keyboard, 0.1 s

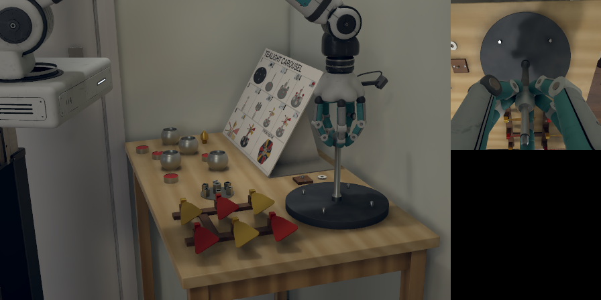R 234 412 1314, 0 100 0, -64 0 -77, 23, tips 0 -20 147, 18 -5 147, 13 14 146, -9 17 146, -16 -13 147. Base. Camera 1357, -1 31 95, 100 3 0

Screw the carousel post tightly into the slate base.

> z2 thumb 0 -3 0 index 1 -1 0 middle 1 1 0 ring -1 1 0 little -3 -1 0
